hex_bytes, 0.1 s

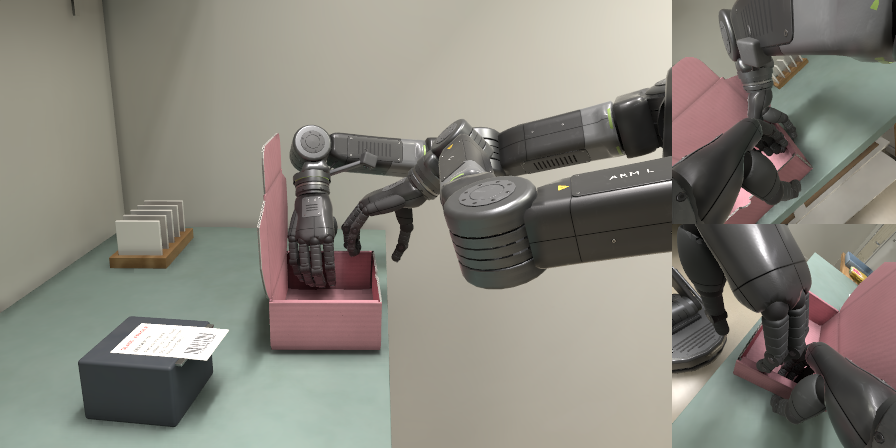R -14 369 968, 13 99 10, -7 11 -99, 27, tips 15 25 124, 21 68 125, 4 68 125, -12 69 121, -28 71 109. L 67 321 956, -14 99 7, 96 15 -25, 52, tips 15 -14 124, 21 -82 125, 4 -80 125, -12 -81 122, -27 -83 109. Base. Camera 1200, 0 28 96, 100 1 0

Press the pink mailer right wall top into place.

8027FA7E6800800800B5A80080080080080C8008008008007FF80F80180080080080080080080080080079E8008008007FD80E800800800800800800800800800800800800800
